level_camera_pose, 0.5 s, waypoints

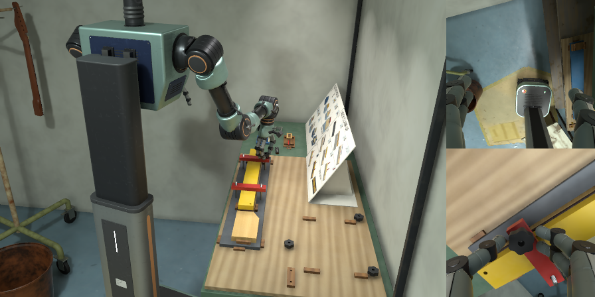R 189 824 1704, -1 100 0, -65 0 -76, 41, tips 0 -29 145, 12 28 147, -12 29 147. L -234 658 1962, 0 100 0, 91 0 -41, 126, tips 0 75 145, 12 -74 147, -12 -74 147. Base. Camera 936, 0 42 91, 100 0 0
R547706676499600500435500424041t500500500i500500500m500500500 L442665740500600500591500459126t500500500i500500500m500500500 B500500500

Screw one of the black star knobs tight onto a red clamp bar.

R547706676500600500435500424028t500506500i500493500m500492500
